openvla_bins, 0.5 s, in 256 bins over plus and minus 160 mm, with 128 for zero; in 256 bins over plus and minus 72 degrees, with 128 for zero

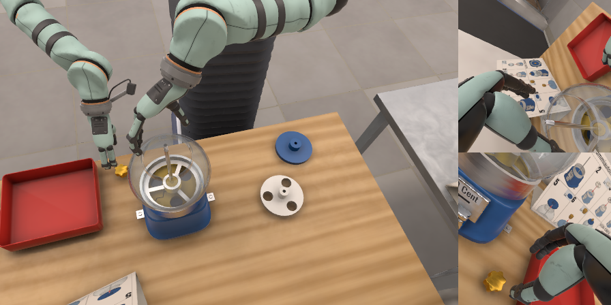R -287 1 793, -8 50 87, 11 87 -49, 50, tips 12 8 105, 18 70 105, 4 70 105. L -122 -33 576, 3 64 76, 80 -47 37, 81, tips 12 11 103, 17 -86 105, 3 -90 105. Camera 825, 8 -50 -86

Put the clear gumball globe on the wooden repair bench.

128 128 128 128 128 128 159 128 128 128 128 128 128 128 128 128 128 129 129 128 128 128 255 128 128 128 128 127 128 128 128 128
